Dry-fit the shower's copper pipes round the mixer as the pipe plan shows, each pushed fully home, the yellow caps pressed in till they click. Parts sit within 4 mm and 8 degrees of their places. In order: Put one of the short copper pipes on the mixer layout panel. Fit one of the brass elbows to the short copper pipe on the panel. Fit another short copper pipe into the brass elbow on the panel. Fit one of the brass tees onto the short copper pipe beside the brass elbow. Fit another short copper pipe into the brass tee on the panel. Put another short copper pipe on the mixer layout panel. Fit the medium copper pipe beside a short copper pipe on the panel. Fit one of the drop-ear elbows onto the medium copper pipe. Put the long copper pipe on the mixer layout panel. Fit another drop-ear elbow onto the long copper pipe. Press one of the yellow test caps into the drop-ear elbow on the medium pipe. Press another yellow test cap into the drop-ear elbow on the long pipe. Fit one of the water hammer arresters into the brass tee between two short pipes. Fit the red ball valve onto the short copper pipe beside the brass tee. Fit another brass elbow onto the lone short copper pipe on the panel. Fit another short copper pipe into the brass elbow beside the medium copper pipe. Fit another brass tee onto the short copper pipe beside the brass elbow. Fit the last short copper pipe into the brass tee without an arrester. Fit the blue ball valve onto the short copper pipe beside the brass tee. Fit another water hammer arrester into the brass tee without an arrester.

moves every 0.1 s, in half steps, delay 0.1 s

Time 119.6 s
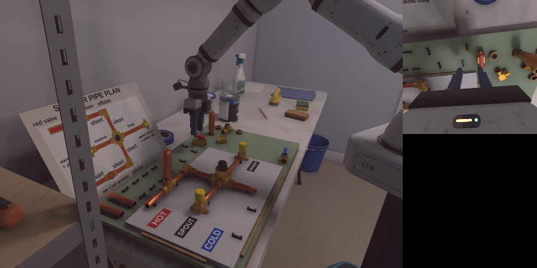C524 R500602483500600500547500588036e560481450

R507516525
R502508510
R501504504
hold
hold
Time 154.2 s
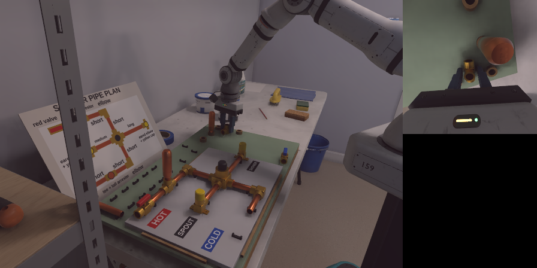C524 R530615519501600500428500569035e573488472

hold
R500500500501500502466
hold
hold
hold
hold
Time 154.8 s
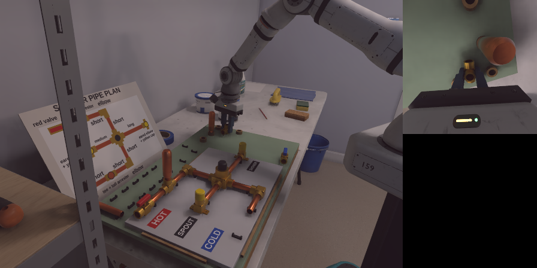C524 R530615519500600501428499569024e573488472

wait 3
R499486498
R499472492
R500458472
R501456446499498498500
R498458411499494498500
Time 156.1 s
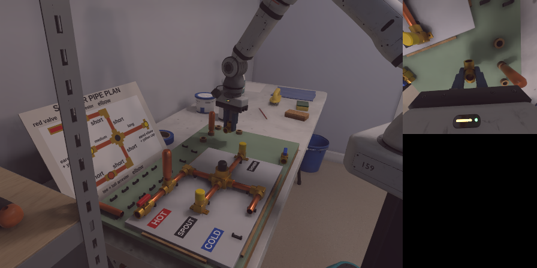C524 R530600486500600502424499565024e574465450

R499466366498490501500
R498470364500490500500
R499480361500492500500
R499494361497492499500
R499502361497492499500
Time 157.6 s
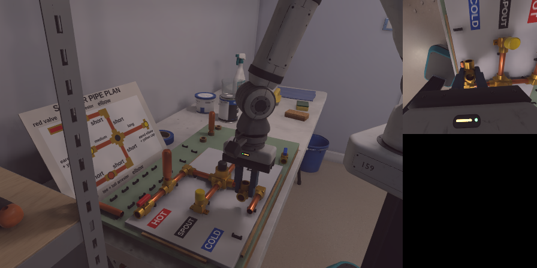C524 R530602387499600501411499546024e566458392

R497548465
R500542487
R499530496
R499516498
R500510500
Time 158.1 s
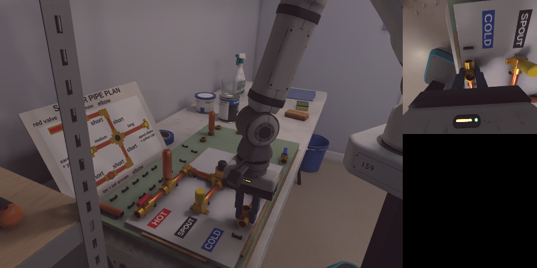C524 R530611380499600500411499545024e560465388

R500504500
hold
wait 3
R501502502
R502500506
R504500509
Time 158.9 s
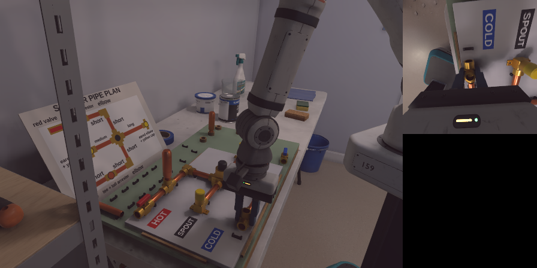C524 R530612380499600500411499545024e560465388

R504500511
R504500509
R504500509
R505500509
R506500511
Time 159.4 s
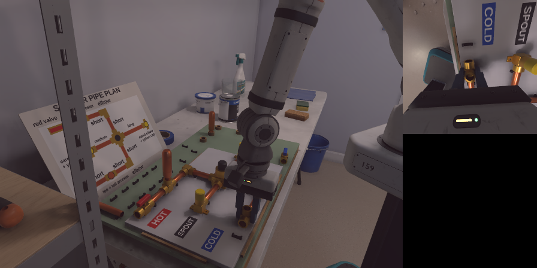C524 R531612383499600500411499545024e560465389

R506500511
R505500509
R505500507
hold
hold
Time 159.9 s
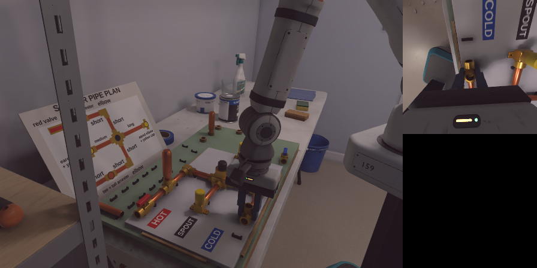C524 R532612384499600500411499545024e560464391

hold
R500500500500500500515
R500500500500500500509
hold
hold
hold
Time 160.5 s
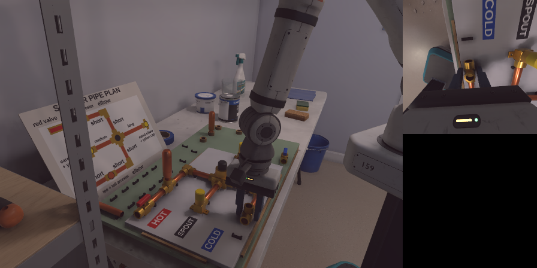C524 R532612384499600500411499545033e560464390

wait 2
R500486500
R500468500
R498442501
R496424501500502500494
R484426502500510500500
R465442503500520500500
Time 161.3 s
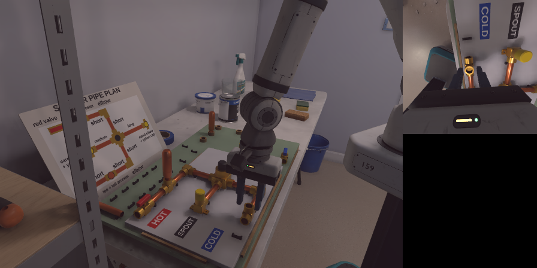C524 R531600385499600500411499546032e570455392

R429458503500538500500
R399468504500556500500
R378478505499568498500
R368488507500572500500
R362498507500576500500
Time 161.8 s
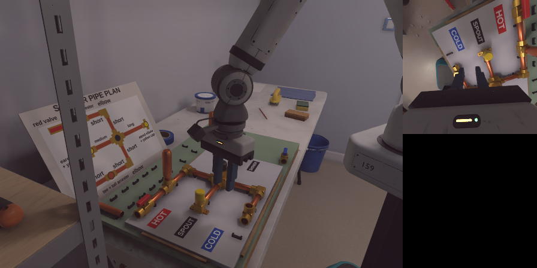C524 R510591386500600500438500578027e564460395

R362506507500576500500
R364512506500576500500
R364516508501576502500
R368520507501574502500
R374526507501568502500
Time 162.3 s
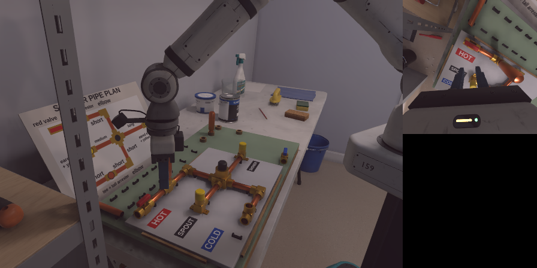C524 R475593388500600501499499600027e547481396

R389540506501560502500
R405556504499552503500
R432562502499538503500
R458560503501524502500
R481546501501512502500
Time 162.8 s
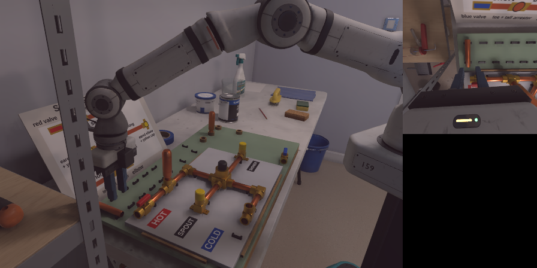C524 R452605389500600501543499590027e536509396

R494532500
hold
R500504500
hold
hold
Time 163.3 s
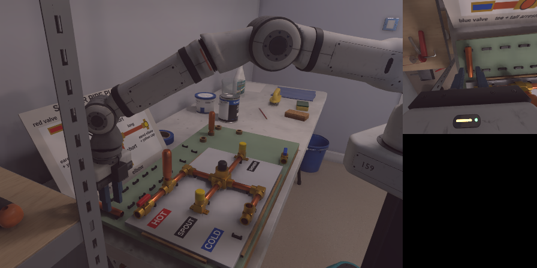C524 R450610389500600501546499589027e535513396

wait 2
R500510500
R501522502
R501528502
R501522502
R500512500
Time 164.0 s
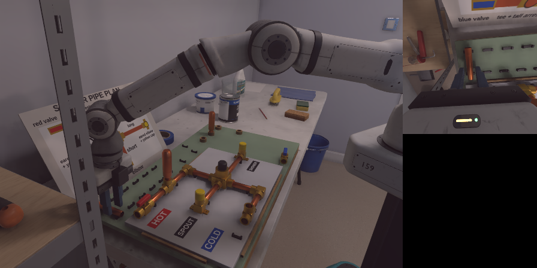C524 R450614389500600501546499589027e534516396

hold
hold
R500498500500500500474
hold
hold
hold
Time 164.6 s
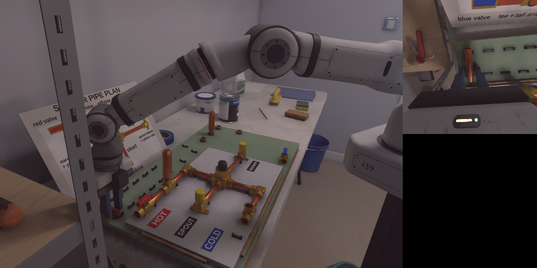C524 R450615389500600501546499589018e534517396

hold
hold
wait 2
R502486499
R506468500500496500500
R522442496500488500500
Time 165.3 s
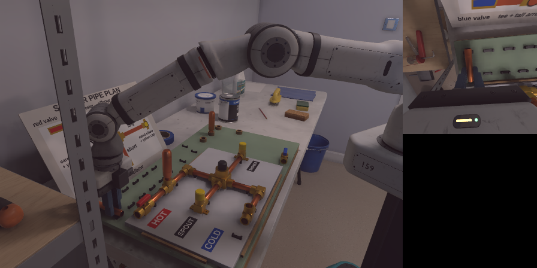C524 R450613389500600501545499589015e535514396

R541426491500476500500
R561428486500466500500
R575446484499456498500
R597474479499442498500
R616490473499430498500
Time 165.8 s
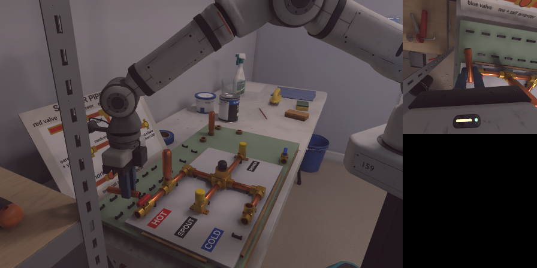C524 R466599385499600500514500599015e543488395

R634500469502422499500
R638504469501420497500
R638512469501420497500
R636514470501420497500
R632514472501422497500
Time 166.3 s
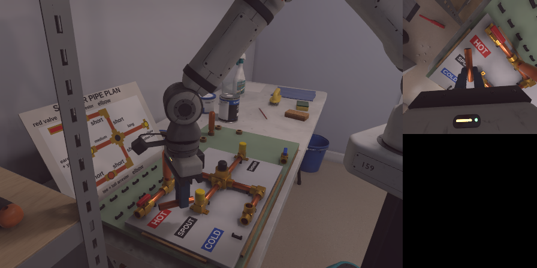C524 R500601378500600501448499585015e557469389

R624512472499426498500
R605512478499436498500
R585516481499450498500
R555530488502468499500
R529544493502482499500
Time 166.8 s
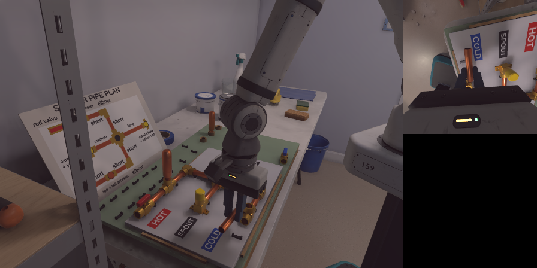C524 R524605372500600501413499550015e563463384

R512542498
R504530499
R500516500
R500510500
hold
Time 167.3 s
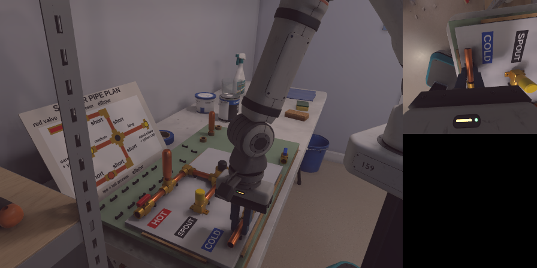C524 R525612372500600502412499547015e560467382

R500502500
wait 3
R501502502
R501502504
R502500506
R505500509
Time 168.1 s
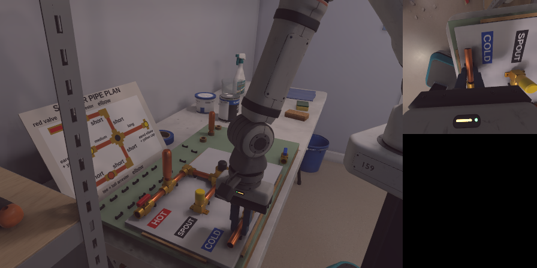C524 R526612372500600501412499547015e560467382

R506500511
R506500511
R505502509
R505502509
R506502511
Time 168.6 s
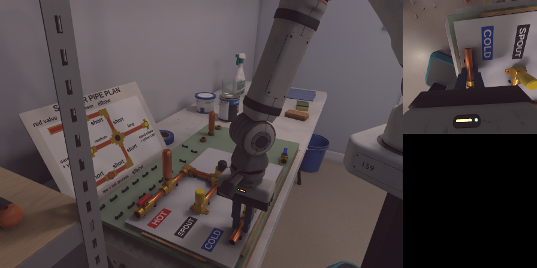C524 R527612374500600501412499547015e560466384

R504502511
R504502509
hold
hold
hold
R501500502500500500515
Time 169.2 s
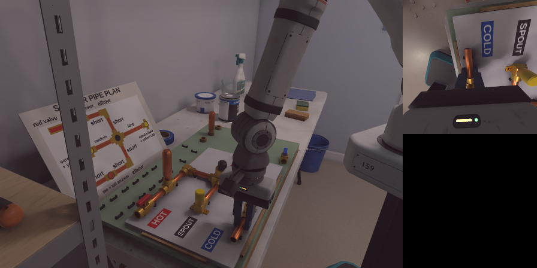C524 R528612376500600501412499547015e560466385

R501500502500500500509
hold
hold
hold
hold
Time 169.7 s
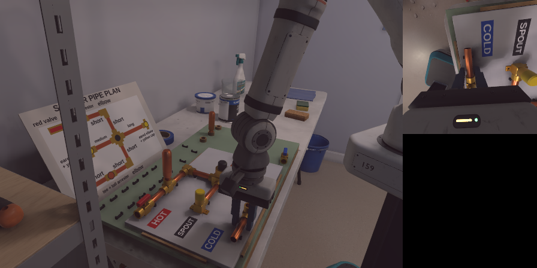C524 R528612376500600501412499547024e560466385

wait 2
R502484499
R503466503
R510446515
R520440535500498500511
R536456568
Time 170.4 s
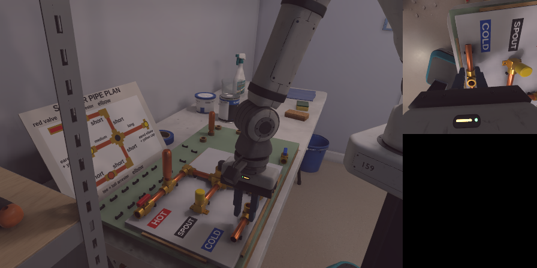C524 R529603379500600501412499547024e566459388

R551480596500496500500
R563498617499494498500
R569502626500492500500
R573502631500492500500
R573502631500494500500
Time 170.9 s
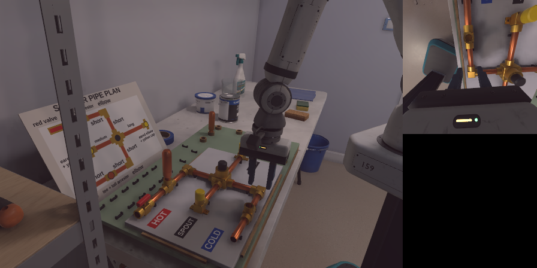C524 R545601407500600500409500542035e572453407

R570504630502494499500
R570504630502494499500
R573504631502492499500
R571504631500494500500
R569504626500494500500
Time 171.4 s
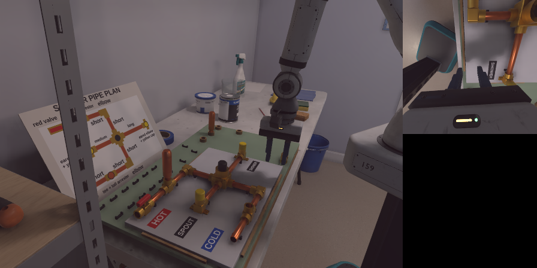C524 R562602439500600500407500537035e579452431

R563504615500494500500
R554506597502494499500
R542508576502496499500
R526512552
R514512531502498499500
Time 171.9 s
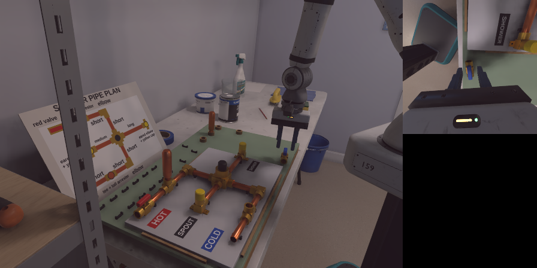C524 R574603461499600500406500534035e589453448

R507510512
hold
hold
hold
hold
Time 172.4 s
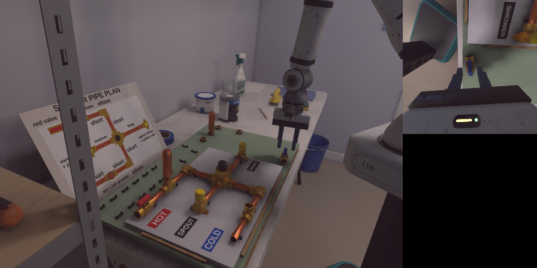C524 R575604462500600500406500533035e589454450

R499512503
R499526503
R501540502
R500546500500498500500
R500538500
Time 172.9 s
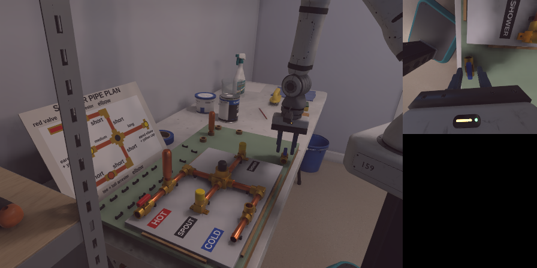C524 R575611463500600500406500533035e584460454

R500526500
hold
hold
R500500500
R500500500500500500466
hold
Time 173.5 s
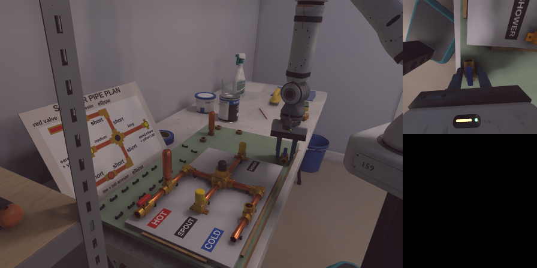C524 R575615463500600500405500532035e582463456

hold
hold
hold
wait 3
R499486496
R493470488
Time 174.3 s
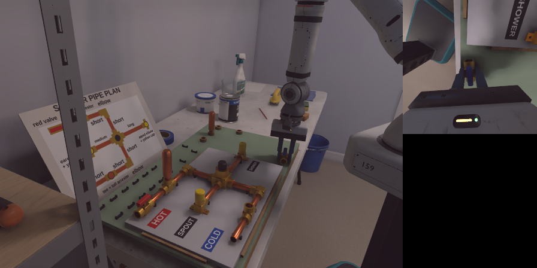C524 R575615463500600500405500532024e582463456

R480452463500502500500
R464446432
R446456403500504500500
R437470383500506500500
R429480373498506501500
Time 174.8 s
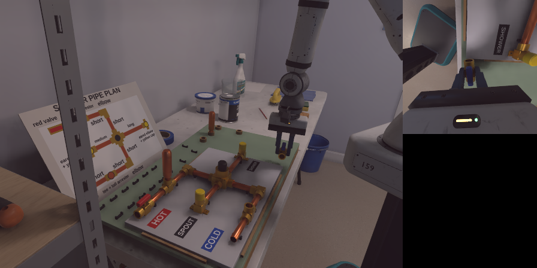C524 R567604448500600501406499534024e580453436

R428480371498506501500
R430480370
R430480370498504501500
R429482369498506501500
R427480369498506501500
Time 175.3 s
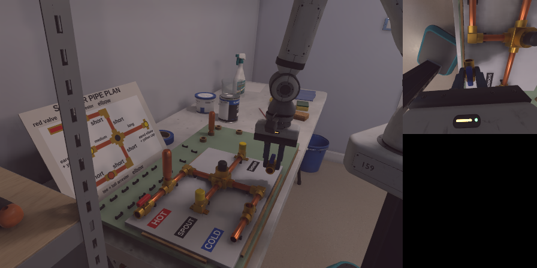C524 R550599416500600501408499538024e574451411

R428482371498506501500
R430484370497506499500
R430492370497506499500
R427498369498506501500
R429510373
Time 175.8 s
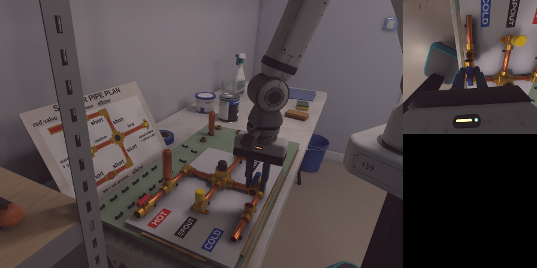C524 R533596385500600501410500543024e571454391

R433520380498504501500
R445528399498504501500
R454534419498504501500
R473548450
R486558475
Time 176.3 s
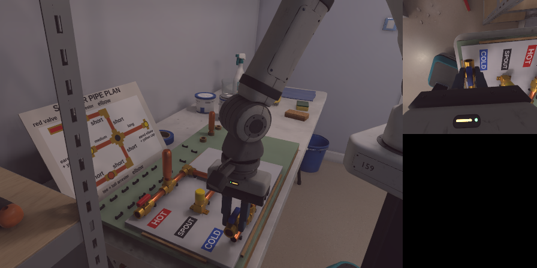C524 R519602359500600500411499546024e563465377

R495552493
R497534499
R500518500
R500510500
hold
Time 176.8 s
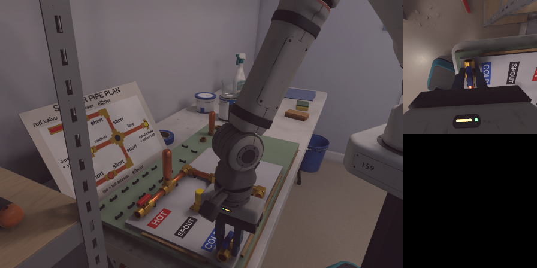C524 R518612358499600500411499546024e559471375

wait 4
R501502502
R502500506
R505500509
R506500511
R506500511
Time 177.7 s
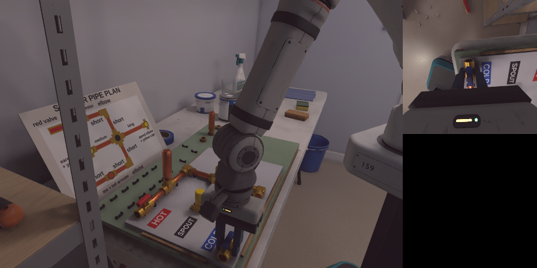C524 R518612358499600500411499546024e559471375

R504500511
R504500511
R505500509
R505500509
R506500511
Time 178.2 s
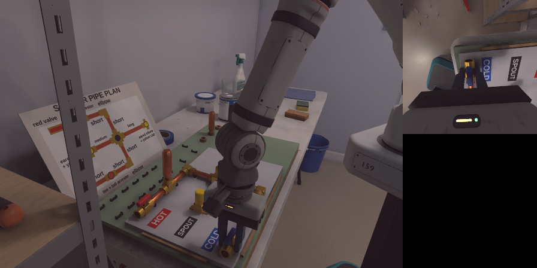C524 R519612361499600500411499546024e559470377

hold
R501500504
hold
hold
R500500500500500500515
R500500500500500500509
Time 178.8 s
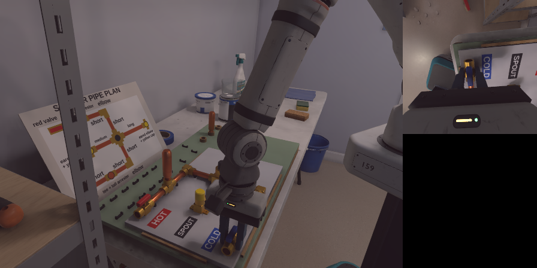C524 R520612362499600500411500546024e559470377

hold
hold
R500498500
hold
hold
hold
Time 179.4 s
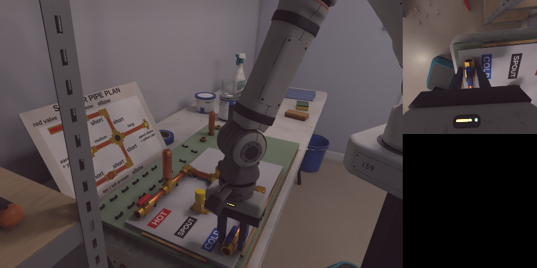C524 R520612362499600500411500546033e559470377

hold
R501486502
R500468504
R499444515500502500500
R500432534500506500504
R499440571500512500500
R496460604500516500500
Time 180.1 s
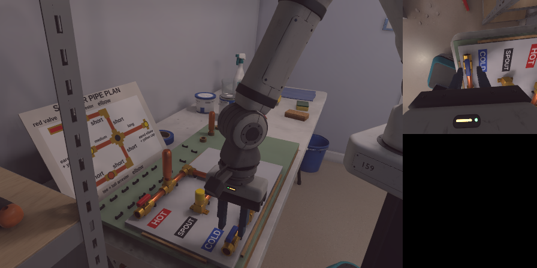C524 R520601367499600500413499548033e565461384

R495474628502518499500
R494476637502520499500
R496476643502520499500
R497478644500522500500
R494480643500522500500
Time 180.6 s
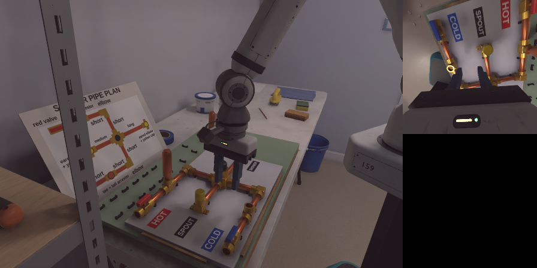C524 R519594399500600500421500562037e568456404

R494484643502522499500
R493488646502520499500
R493492646502520499500
R495494645502522499500
R495494645502522499500
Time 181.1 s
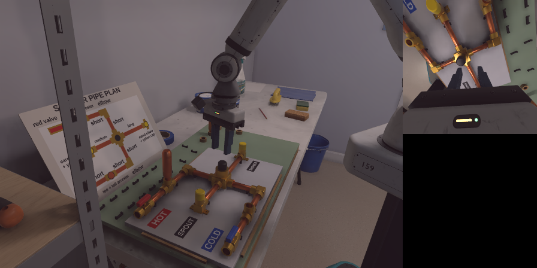C524 R517590435500600500434500575037e570456423

R495494645503522501500
R493494646501520502500
R495496645500520500500
R495494645502522499500
R494494643502522499500
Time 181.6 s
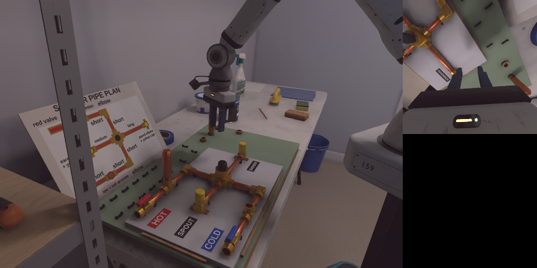C524 R516589471500600500449500586037e571463442

R493494641502522499500
R494494637502520499500
R496496625502518499500
R496500602501514502500
R496508581501512502500
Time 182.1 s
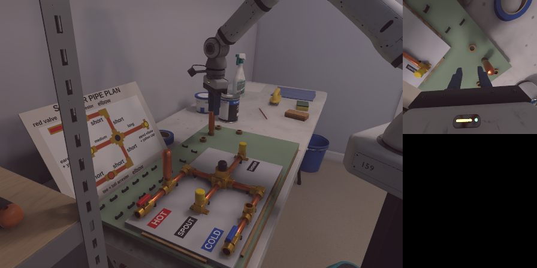C524 R514588504501600500465500594037e572474458

R498514552502508499500
R499514530502504499500
R500510511
hold
R500500500
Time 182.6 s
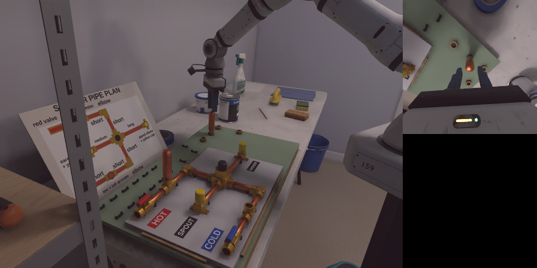C524 R514590514500600501470500595037e571479462

hold
hold
R499514498
R499530498
R500546500
R498552501
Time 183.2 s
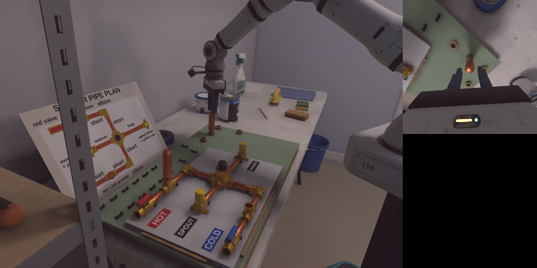C524 R514594514500600501470499595037e570482463

R500544500
R500530500
hold
hold
hold
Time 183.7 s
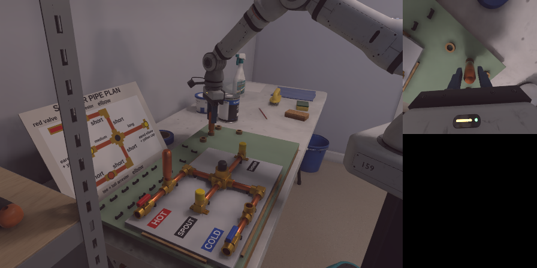C524 R514602514500600501469499595037e568486465

R500500500500502500464
hold
R500500500500500500500
hold
hold
